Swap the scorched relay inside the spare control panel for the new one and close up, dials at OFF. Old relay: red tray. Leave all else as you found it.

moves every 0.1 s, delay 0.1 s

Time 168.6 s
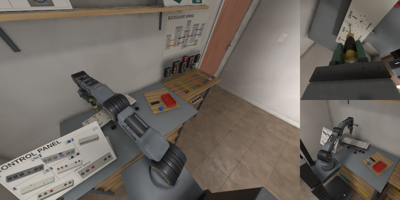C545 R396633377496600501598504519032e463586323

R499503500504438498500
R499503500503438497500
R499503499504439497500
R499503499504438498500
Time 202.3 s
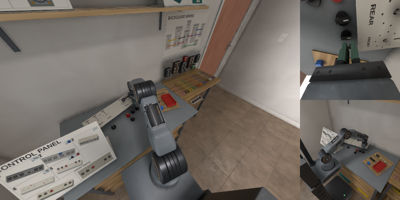C545 R471671409499600500436500577009e496577341

R550505516499555500500
R549505516500555500500
R549505516500555499500
R549505516500555499500
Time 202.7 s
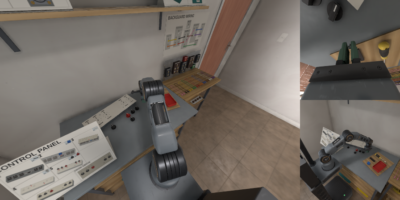C545 R491673416500600500510500599009e506580344

R550505516500556500500
R550505515500556501500
R548506515500553500500
R540510513500544500500
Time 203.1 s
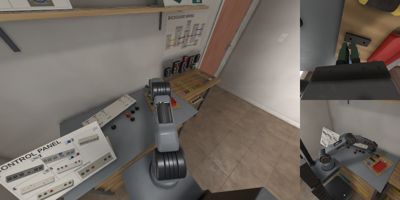C545 R512675422500600500578500562009e516584348

R528514509500532500500
R515511505500518500500
R505506502
R500502500
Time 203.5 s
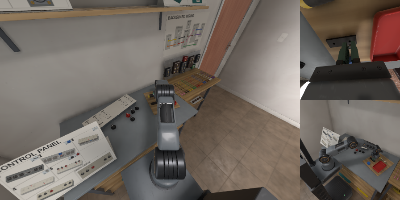C545 R520680425500600500593500536009e520589350

hold
hold
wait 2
R499504500
R499509500
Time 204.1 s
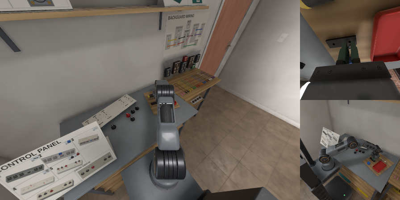C545 R520680425500600500593500536009e520590350

R499510500
R499508501
hold
R500502500
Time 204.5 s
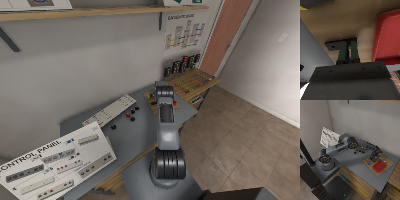C545 R519684425500600500593500536009e519592351

hold
hold
R500501500
R500502500500500500510
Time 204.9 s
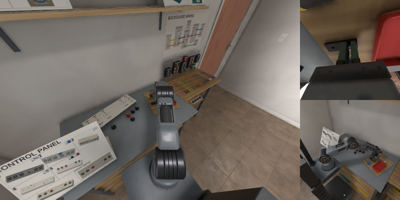C545 R519684425500600500593500536009e519592351

R500501500500500500508
hold
hold
R499498500500501500500
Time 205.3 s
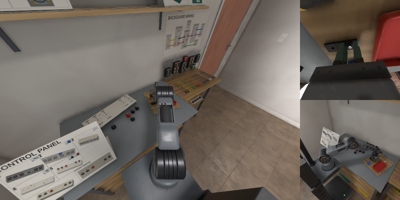C545 R519684425500600500593500536017e519592351

R491488497500504500500
R482478493500508500500
R470474488500513500500
R461477485500518500500
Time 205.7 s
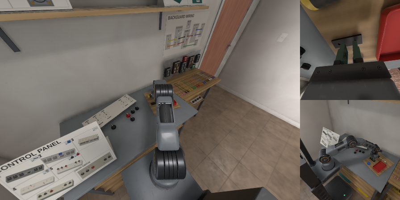C545 R513677422500600500597500526017e516585349

R456478484500520500500
R456479483499520500500
R456481483499519501500
R456484483500519501500
